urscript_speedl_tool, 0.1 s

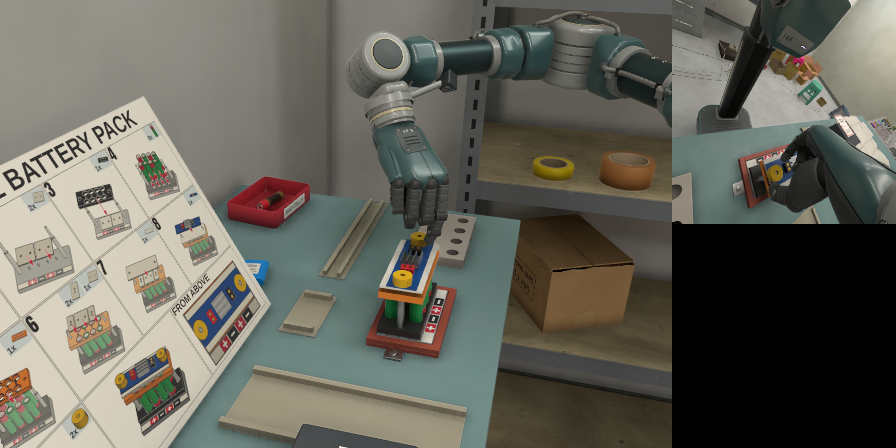R 113 405 823, 0 100 0, 43 0 -90, 20, tips 15 23 124, 15 71 125, 7 43 74, -10 40 66, -22 39 60. Base. Camera 517, 0 44 90, 100 0 0

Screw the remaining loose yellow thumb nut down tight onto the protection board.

speedl(in_tool([0.000, 0.000, 0.000, -0.01, 0.00, -2.08]), a=5)
rq_move(202)
set_thumb([0.000, 0.000, 0.000])
set_index([0.000, 0.000, 0.000])
set_middle([0.000, 0.000, 0.000])
set_ring([0.000, 0.000, 0.000])
set_little([0.000, 0.000, 0.000])
set_base([0.000, 0.000, 0.00])
